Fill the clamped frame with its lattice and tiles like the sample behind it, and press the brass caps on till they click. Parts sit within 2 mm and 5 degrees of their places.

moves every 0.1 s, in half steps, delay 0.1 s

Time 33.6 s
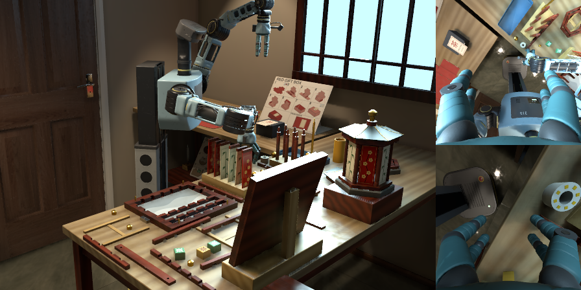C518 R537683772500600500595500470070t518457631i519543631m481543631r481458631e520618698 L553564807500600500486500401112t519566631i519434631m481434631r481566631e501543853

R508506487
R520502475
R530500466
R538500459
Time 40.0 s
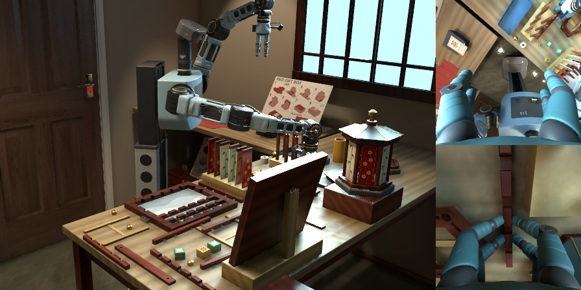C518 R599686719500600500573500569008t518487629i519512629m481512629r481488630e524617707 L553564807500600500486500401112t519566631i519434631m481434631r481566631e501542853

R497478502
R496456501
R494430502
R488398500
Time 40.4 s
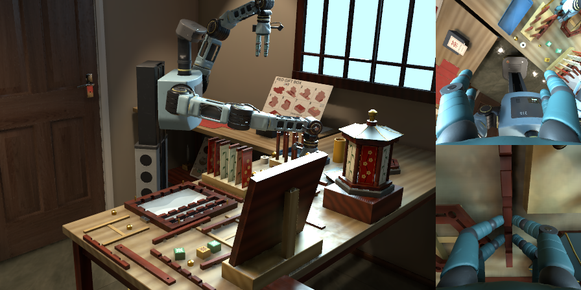C518 R599679719500600500573500569008t518487629i519512629m481512629r481488630e524614705 L553564807500600500486500401112t519566631i519434631m481434631r481566631e501542853

R478372500
R462354501e478434455
R450344500e470432450
R440348499e464434452
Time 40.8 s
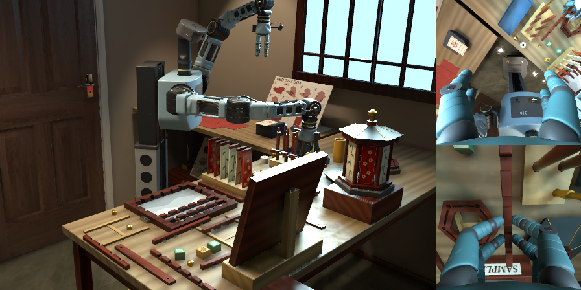C518 R595659719500600500573500569008t518487629i519512629m481512629r481488630e521607699 L553564807500600500486500401112t519566631i519434631m481434631r481566631e501543853

R437358498
R442380500501500502500
R452404500
R467434500
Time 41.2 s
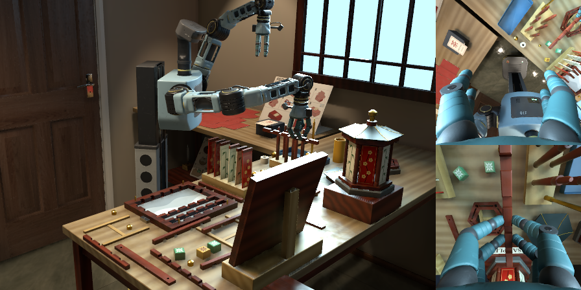C518 R585636718501600500573499569008t518487629i519512629m481512629r481488630e515597691 L553564807500600500486500401112t519566631i519434631m481434631r481566631e501543853

R478460500
hold
R494492502
hold
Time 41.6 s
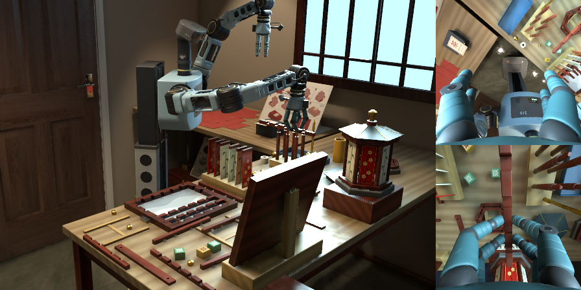C518 R582629718500600500573500569008t518487629i519512629m481512629r481488630e513594689 L553564807500600500486500401112t519566631i519434631m481434631r481566631e501543853

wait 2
B499499501
B495495502
B490490504
B484485506
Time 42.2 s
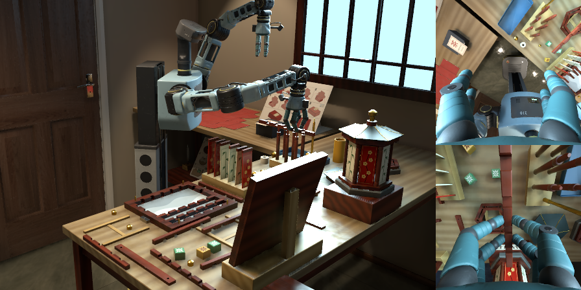C518 R582629718500600500573500569008t518487629i519512629m481512629r481488630e513594689 L553564807500600500487500401112t519566631i519434631m481434631r481566631e500543852

B479480509
B473476511
B469471513
B465467514
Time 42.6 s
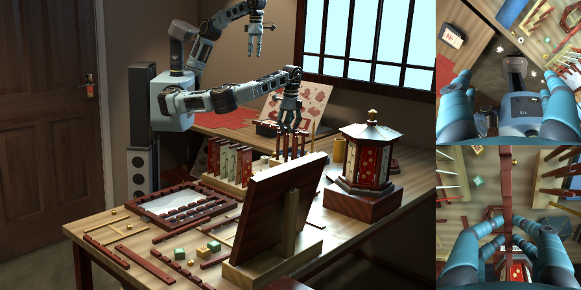C518 R573629715500600500571500571008t518487629i519512629m481512629r481488630e505594683 L542564803500600500489500401112t519566631i519434631m481434631r481566631e489543847

B462463516
B458460518
B455457519
B452454520
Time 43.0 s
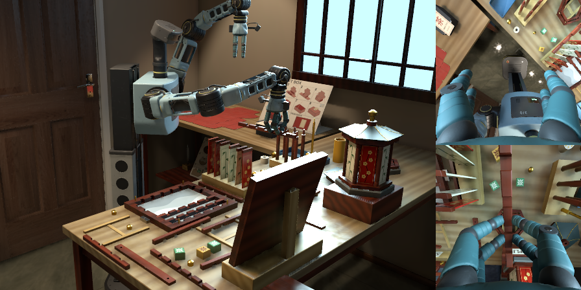C518 R559629707500600500567500574008t518487629i519512629m481512629r481488630e492594673 L524564794500600500494500400112t519566631i519434631m481434631r481566631e468543835

B450452521
B449451521
B448450521
B448450522
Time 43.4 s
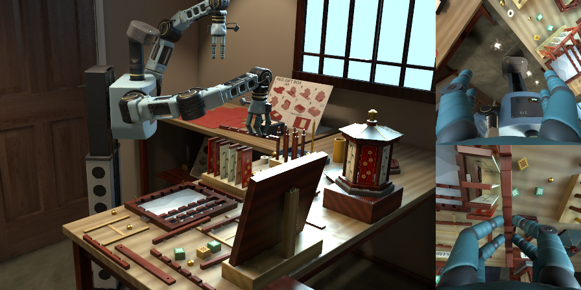C518 R540629696500600500563500578008t518487629i519512629m481512629r481488630e476594658 L499564780500600500500500400112t519566631i519434631m481434631r481566631e442543818

B448450522
B449451521
B450452521
B452454520
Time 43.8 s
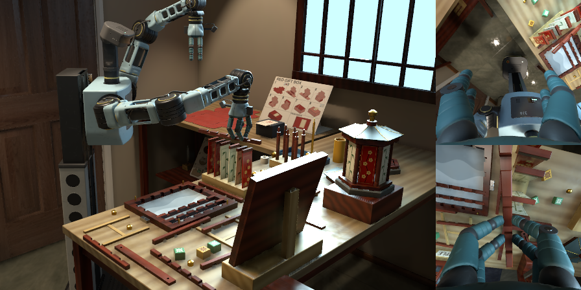C518 R521629683500600500557500582008t518487629i519512629m481512629r481488630e460594641 L475564765500600500506500400112t519566631i519434631m481434631r481566631e415543799

B455456519
B458459518
B461463517
B464467515
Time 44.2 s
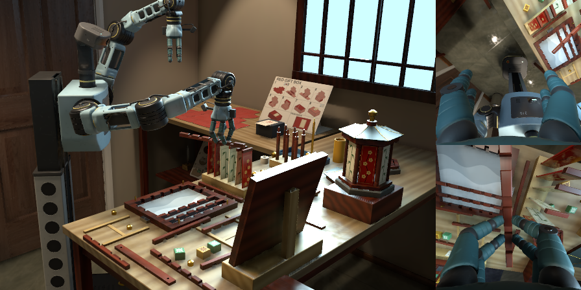C518 R505629671500600500552500585008t518487629i519512629m481512629r481488630e447594626 L455564749500600500512500401112t519566631i519434631m481434631r481566631e393543780

B469471513
B474475511
B478479509
B483484506
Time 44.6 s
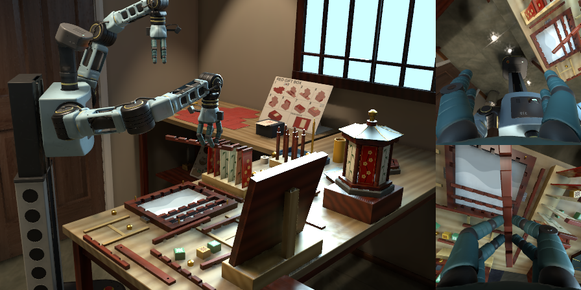C518 R494629662500600500549500587008t518487629i519512629m481512629r481488630e438594615 L441564738500600500516500401112t519566631i519434631m481434631r481566631e378543767

B489490504
B495495502
hold
hold
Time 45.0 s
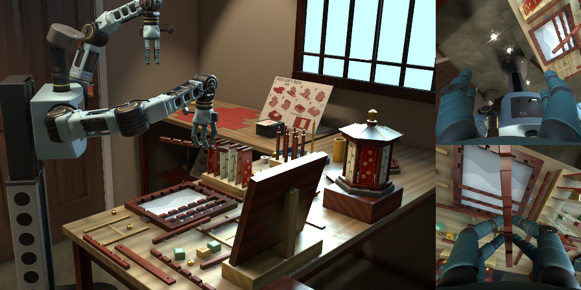C518 R491629658500600500548500588008t518487629i519512629m481512629r481488630e435594610 L436564734500600500518500402112t519566631i519434631m481434631r481566631e373543761

hold
hold
R494498499
R492502503500498500500
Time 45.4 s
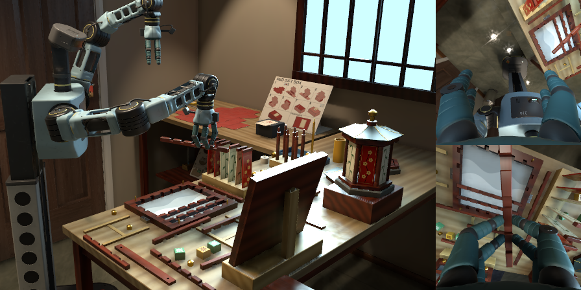C518 R491629659500600500548500588008t518487629i519512629m481512629r481488630e435594610 L436564735500600500518500402112t519566631i519434631m481434631r481566631e373543761

R490510507502494499500
R480524513503484498500
R466540517508474497500
R452556525511458498500
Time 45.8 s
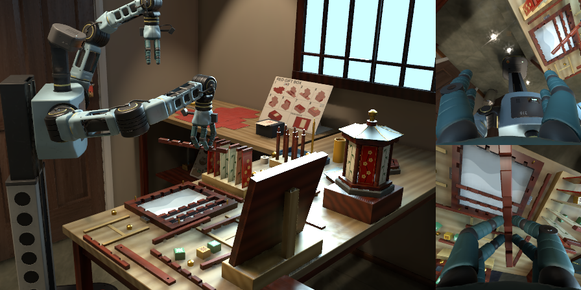C518 R490631660500600501545499590008t518487629i519512629m481512629r481488630e435595609 L436564734500600500518500402112t519566631i519434631m481434631r481566631e373543761

R441568531515444497500
R436576534518432498500
R436580537522424500500
R438582536521420503500e488542474
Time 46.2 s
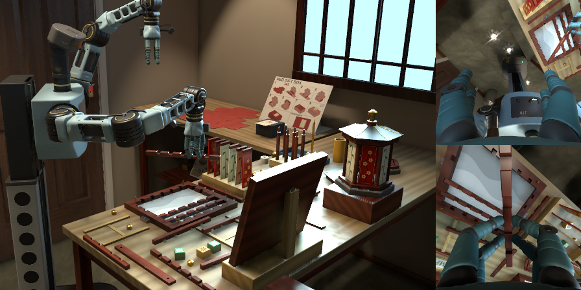C518 R481642665501600509516491598008t518487629i519512629m481512629r481488630e432601602 L436564734500600500518500402112t519566631i519434631m481434631r481566631e373543761

R439584535522418505500e492538484
R444588532520420506500
R449592531520424508500
R459590525515434509500
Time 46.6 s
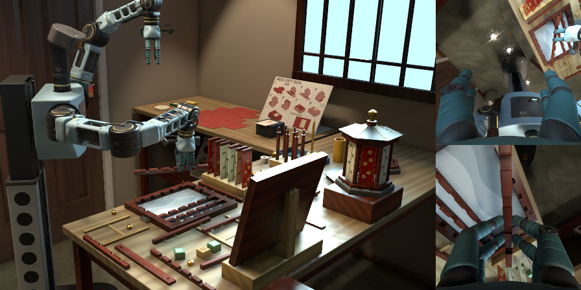C518 R470657671492598520468479592008t518487629i519512629m481512629r481488630e430609598 L436564734500600500518500402112t519566631i519434631m481434631r481566631e373543761

R469588518513444508500
R480572510509460506500t500511496m500480490r500521489
R490556507505474504500
R495534503
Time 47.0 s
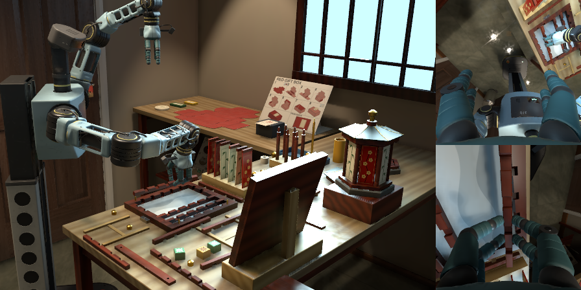C518 R465673675479595523440469574008t518487629i519512629m481512629r481488630e431616600 L436564734500600500518500402112t519566631i519434631m481434631r481566631e373543761

R497518502
R497508499
hold
hold
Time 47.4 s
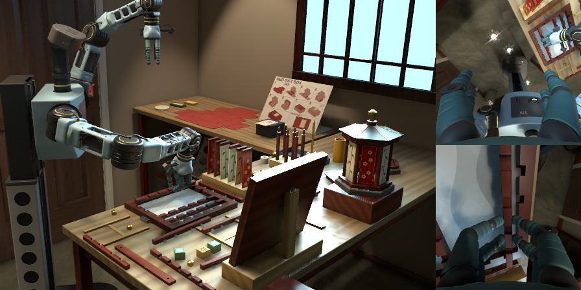C518 R464678675477595522436468570008t518487630i519512629m481512629r481488630e431619601 L436564734500600500518500402112t519566631i519434631m481434631r481566631e373543761

hold
hold
hold
R498498501
R499498503
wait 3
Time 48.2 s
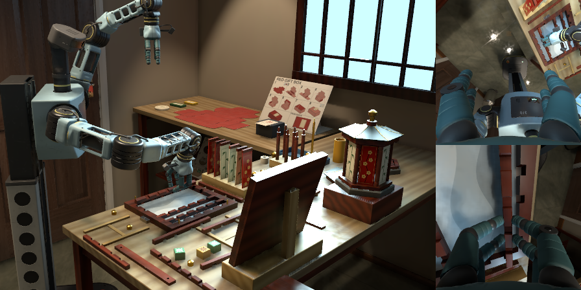C518 R464678675477595522436468570008t518487630i519512629m481512629r481488630e431619602 L436564734500600500518500402112t519566631i519434631m481434631r481566631e373543761

R498506501497500502500
R498512501496500505500
R498514501
R498510501497500502500
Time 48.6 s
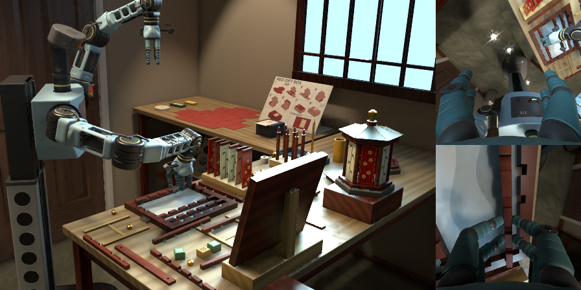C518 R464679675475595521437468571008t518487630i519512629m481512629r481488630e432619603 L436564734500600500518500402112t519566631i519434631m481434631r481566631e373543761

R502506503
R506504506501500497500
R503504505504500495500
R501506502506500494500
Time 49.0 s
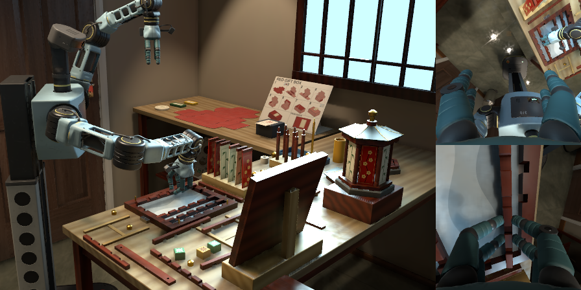C518 R465681676475595520437468571008t518487630i519511629m481512629r481488630e432620604 L436564734500600500518500402112t519566631i519434631m481434631r481566631e373543761

hold
R501504502
R504504499498500497500
R505504497493500493500
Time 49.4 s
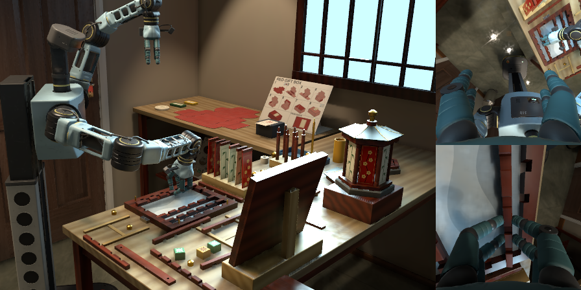C518 R465681675477595522436468570008t518487630i519511629m481512629r481488630e432620603 L436564734500600500518500402112t519566631i519434631m481434631r481566631e373543761

R502504499483500485500
R498504504473500477500
R494506506469500470500e514478522
R493508507468500469500
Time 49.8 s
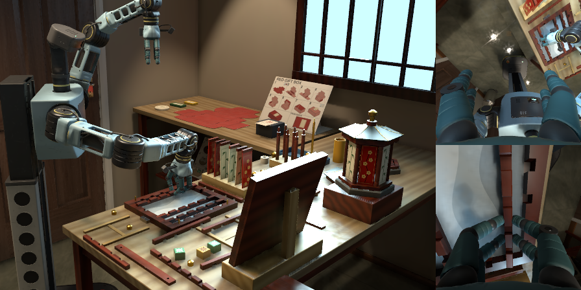C518 R465682675486598512433482572008t518487630i519512629m481513630r481488629e432619604 L436564735500600500518500402112t519566631i519434631m481434631r481566631e373543761

R494510506477500477500
R495512503486500485500t500508497i500486494m500484493r500515493
R497508502t500503499i500495498m500495498r500505498
R497506502t500499500i500501500m500501500r500499500
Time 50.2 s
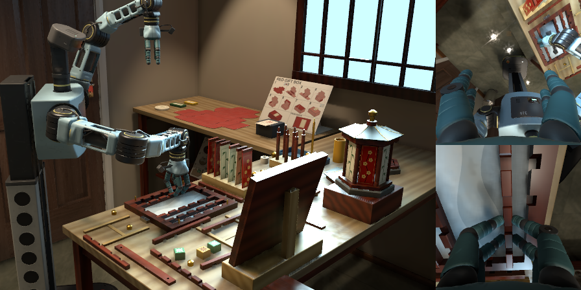C518 R465683676499600499432500574009t518487630i519512629m481513630r481488630e434616607 L436564734500600500518500402112t519566631i519434631m481434631r481566631e373543761

Rt500497500i500503500m500503500r500497500
Rt500497500i500503500m500503500
hold
Rr500498500
Rt500498501i500503501m500502501r500497501
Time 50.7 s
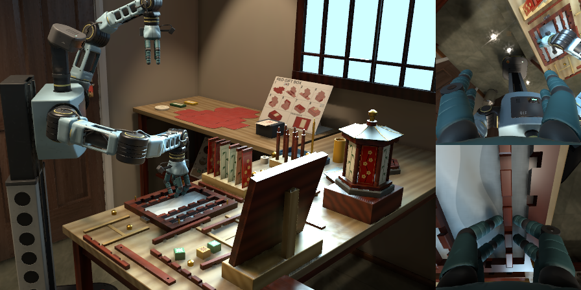C518 R464684676500600499432501574016t518483630i519516630m481516630r481485630e434617607 L436564734500600500518500402112t519566631i519434631m481434631r481566631e373543761

Rt500498501i500503501m500503501r500496501
Rt500498501i500503501
Ri500503501
Rt500499500
Rt500499500
hold
Ri500503500
R498492501
R497482499i500503501
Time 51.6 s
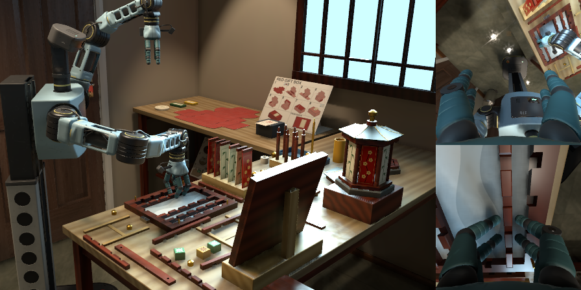C518 R464684676499600499432501574022t518480631i519518631m481519631r481481631e434617607 L436564734500600500518500402112t519566631i519434631m481434631r481566631e373543761

R499460498500502500500
R500442488500506500500i500500501
R504432455500516500500i500499500
R507436416500526500500
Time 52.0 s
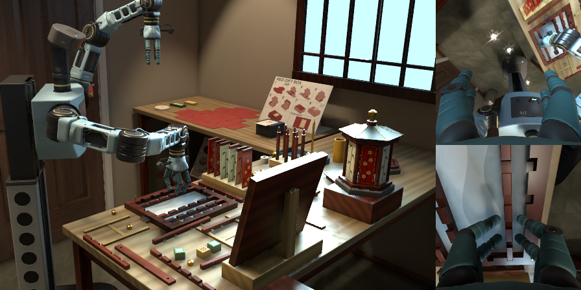C518 R465677675500600499434501575024t518480631i519521632m481519631r481481631e433613604 L436564734500600500518500402112t519566631i519434631m481434631r481566631e373543761

R512454375500538500500
R514474350500546500500e433482401
R515490333500554500500e422486403
R514496328500558500500i500499500e415490410
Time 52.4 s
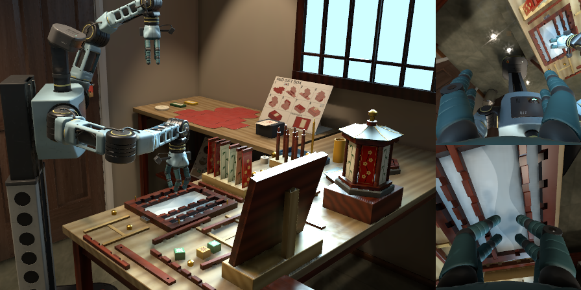C518 R467670657500600500449500586024t518480631i519520631m481519631r481481631e426611592 L436564734500600500518500402112t519566631i519434631m481434631r481566631e373543761

R515498325498564501500e416492423
R516500327498566501500
R518500326498568501500
R518500326499568498500
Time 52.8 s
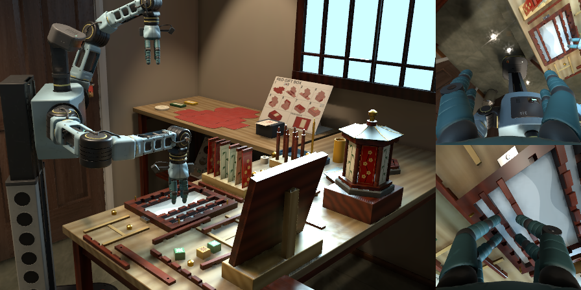C518 R470669627499600500483500599023t518480631i519520631m481519631r481481631e411609578 L436564734500600500518500402112t519566631i519434631m481434631r481566631e373543761

R515498325499568498500
R515498325497568499500
R515498325497568499500
R516500324497564499500
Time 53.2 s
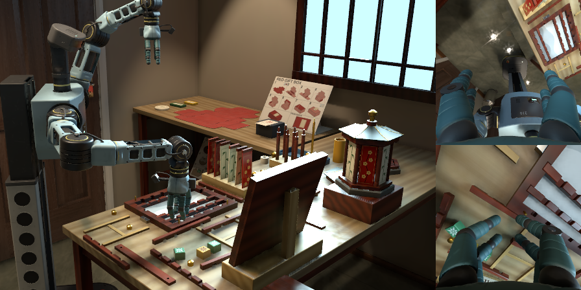C518 R473669597500600501524499597023t518480631i519519631m481519631r481481631e401609571 L436564734500600500518500402112t519566631i519434631m481434631r481566631e373543761

R516500327497560499500
R516500332497556499500
R514502345497548499500
R511504364496538498500e544500519
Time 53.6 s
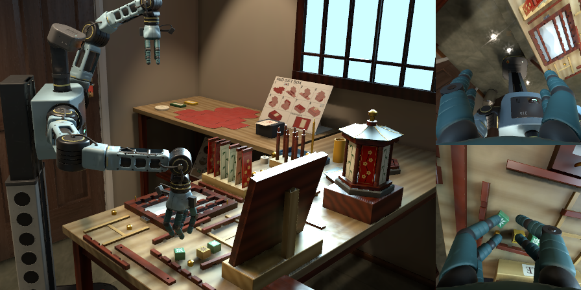C518 R476670567499600501557499582023t518480631i519519631m481519631r481481631e400609571 L436564734500600500518500402112t519566631i519434631m481434631r481566631e373543761

R508512399496528498500
R506520432496518498500
R503520465
R500516486497504499500
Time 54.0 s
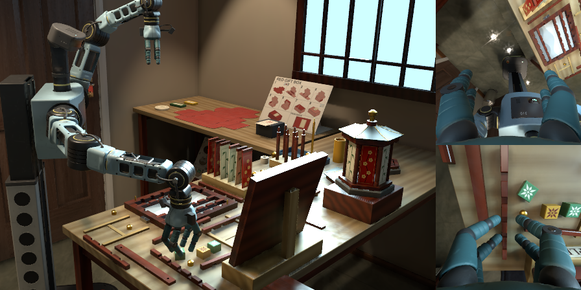C518 R478672547500600501572499569023t518480631i519519631m481519631r481481631e407609575 L436564734500600500518500402112t519566631i519434631m481434631r481566631e373542762

hold
R498504501 L497500502
hold
hold
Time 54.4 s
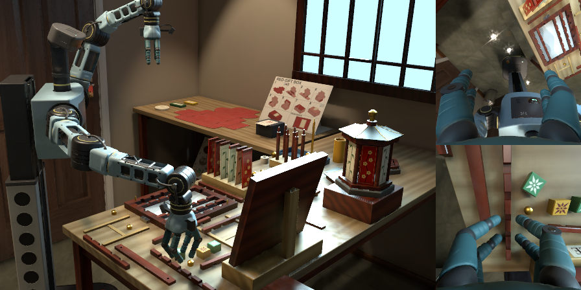C518 R478674545500600500573500568023t518480631i519519631m481519631r481481631e408610576 L436564734500600500518500402112t519566631i519434631m481434631r481566631e373542762

hold
R495510503
R493524504
R493540504
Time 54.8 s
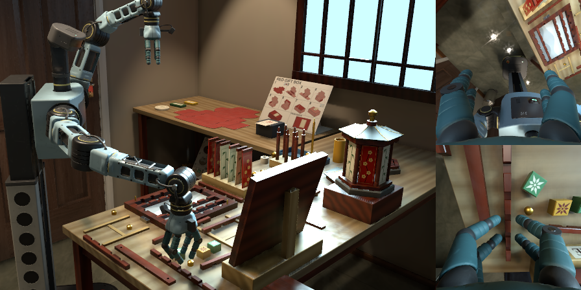C518 R478675545500600500573500568023t518480631i519519631m481519631r481481631e408610576 L436564734500600500518500402112t519566631i519434631m481434631r481566631e373542762

R493550504
R495544503
R497532502t500501500i500499500
R497518502t500504499i500493498m500495499r500505499
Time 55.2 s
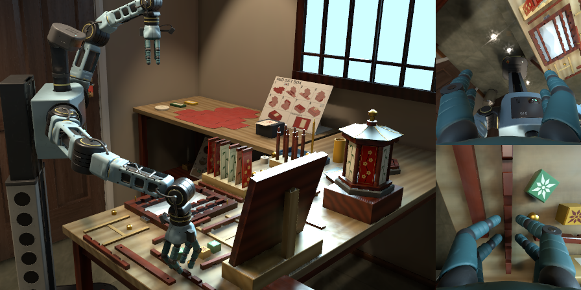C518 R477684545500600500573500568023t518480631i519519631m481519631r481481631e409613576 L436564734500600500518500402112t519566631i519434631m481434631r481566631e373542762

Rt500503500i500497500m500498501r500503501
R497502502t500504499i500493498m500494499r500506499
Rt500499500i500501500m500501500r500499500
Rt500504500i500496500m500496500r500504500
Ri500497501
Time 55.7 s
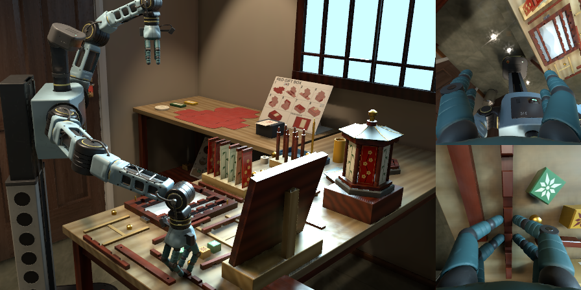C518 R477685545500600500573500568014t518484630i519514630m481515630r481485630e409614577 L436564734500600500518500402112t519566631i519434631m481434631r481566631e373542762

hold
Rt500501499i500498499m500498499r500502499
Rt500506497i500490495m500491496r500509496
Rt500510496i500483492m500484493r500516493
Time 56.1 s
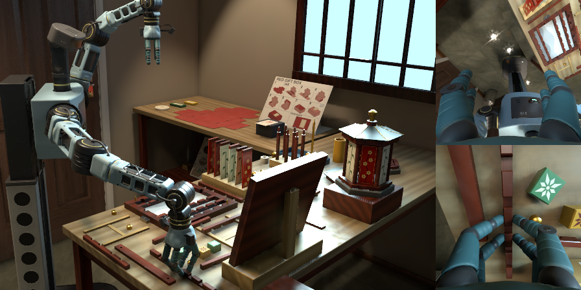C518 R477685545500600500573500568011t518486631i519513631m481514631r481486631e409614577 L436564734500600500518500402112t519566631i519434631m481434631r481566631e373542762

Rt500512495i500482491m500482491r500518491
Rm500483492r500517492
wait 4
R498496504
hold
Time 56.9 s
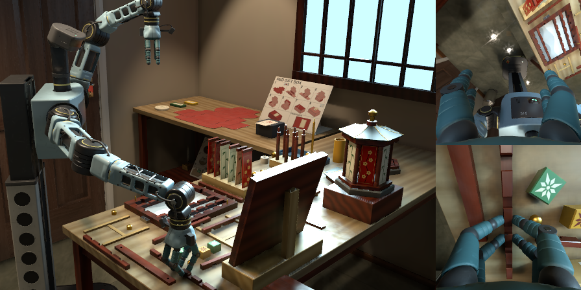C518 R477686545500600500573500568008t518487630i519512630m481512630r481488630e409614577 L436564734500600500518500402112t519566631i519434631m481434631r481566631e373542762

hold
hold
R497490502
R497482502
R497464502498502501500
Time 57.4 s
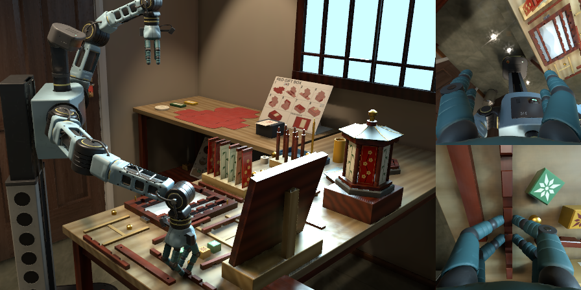C518 R477685545500600500573500568008t518487630i519512630m481512630r481488630e409614576 L436564734500600500518500402112t519566631i519434631m481434631r481566631e373542762

R497446509498506501500
R494430535498516501500
R492426568498526504500
R487438604495536508500
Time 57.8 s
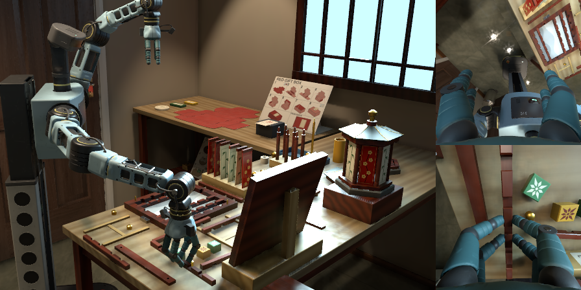C518 R477677547499600499576501565008t518487630i519512630m481512630r481488630e406611574 L436564734500600500518500402112t519566631i519434631m481434631r481566631e373542762

R484458632497546509500
R482476651495554510500
R481490661496560512500
R480496663497564514500e527500511
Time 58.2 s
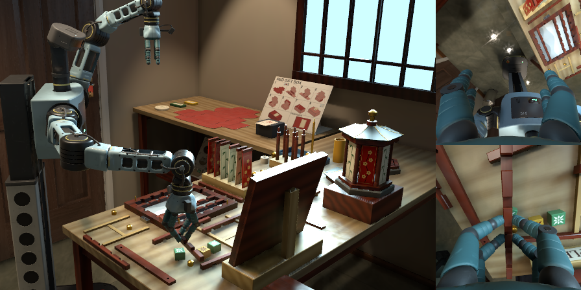C518 R475669571494600496591507540008t518487630i519512630m481512630r481488630e402609572 L436564734500600500518500402112t519566631i519434631m481434631r481566631e373542762

R480498666500568514500e535498517
R480498666501570516500
R479500665503570515500
R480500663504570517500
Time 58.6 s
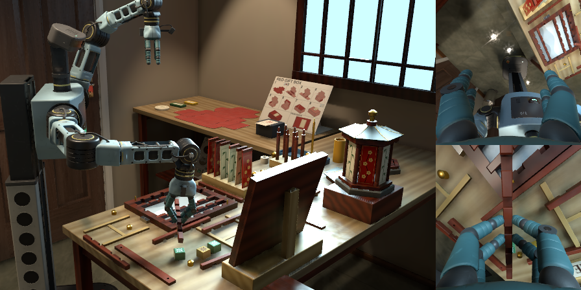C518 R472669595486599499599514506008t518487630i519512630m481512630r481488630e406609574 L436564734500600500518500402112t519566631i519434631m481434631r481566631e373543761

R480500663505570516500
R479500665507568514500
R479500665507566514500e548504540
R479500662508560512500
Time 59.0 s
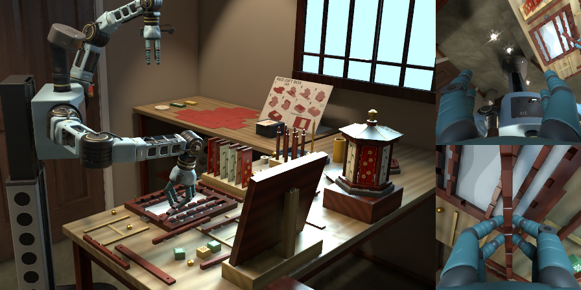C518 R469669623479597507591522466008t518487630i519512630m481512630r481488630e415610580 L436564734500600500518500402112t519566631i519434631m481434631r481566631e373543761

R481504653507554510500
R482516636507546507500
R483528614509536506500
R487536575508526505500
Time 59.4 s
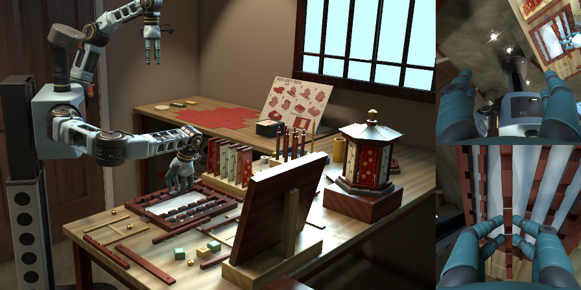C518 R466670650478596518574528439008t518487630i519512630m481512630r481488630e423611588 L436564734500600500518500402112t519566631i519434631m481434631r481566631e373543761

R491540542504516502500
R495532518
R497522507
hold
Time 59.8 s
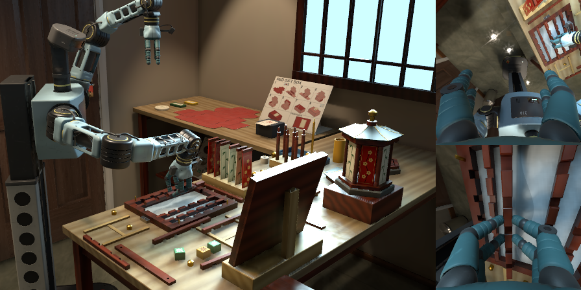C518 R465676659478595522566531432008t518487630i519512630m481512630r481488630e425615591 L436564734500600500518500402112t519566631i519434631m481434631r481566631e373543761

hold
hold
hold
R496506501503500498500
R494512499505500497500
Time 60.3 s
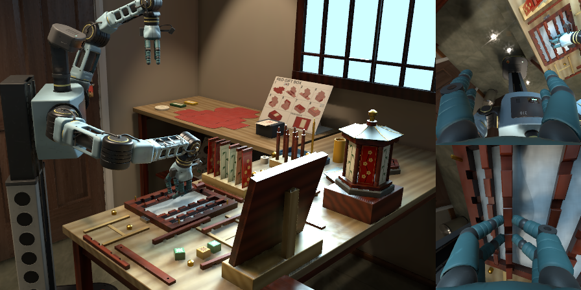C518 R465678660478595523566532432008t518487630i519512630m481512630r481488630e425615592 L436564734500600500518500402112t519566631i519434631m481434631r481566631e373543761

R496512498
R496508498
R495506496
R492506495498500501500
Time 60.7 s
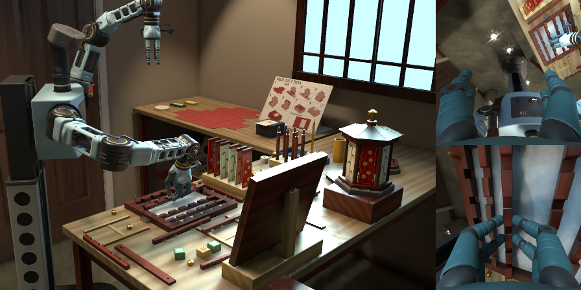C518 R465680659479595525566532432008t518487630i519512630m481512630r481488630e424616590 L436564734500600500518500402112t519566631i519434631m481434631r481566631e373543761

R493506497497498502500
R494506499494498506500
R498506501
R499504498497500502500t500510496
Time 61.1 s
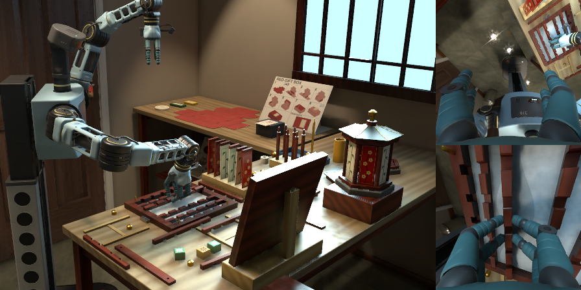C518 R464681659478595523566532432008t518487630i519512630m481512630r481488630e424616591 L436564734500600500518500402112t519566631i519434631m481434631r481566631e373543761

R501504497495502496500
R502504496492502491500
R500504500485502484500
R497502502476502475500e506486506
